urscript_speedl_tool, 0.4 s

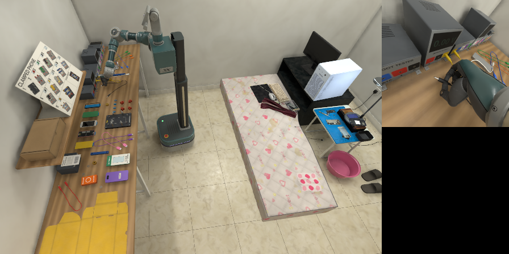R -802 1275 1444, -17 97 -14, -63 0 78, 0, tips 18 36 106, 19 55 107, 6 45 62, -10 42 56, -22 42 50. Base. Camera 1305, -1 80 60, 100 1 0

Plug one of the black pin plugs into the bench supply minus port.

speedl(in_tool([-0.114, 0.011, -0.109, -0.16, 0.00, 0.62]), a=5)
rq_move(255)
set_thumb([0.000, 0.011, -0.009])
set_index([0.002, -0.007, -0.009])
set_middle([0.000, 0.002, 0.003])
set_ring([0.001, 0.005, -0.002])
set_little([0.000, 0.000, 0.000])
set_base([0.000, 0.000, 0.000])
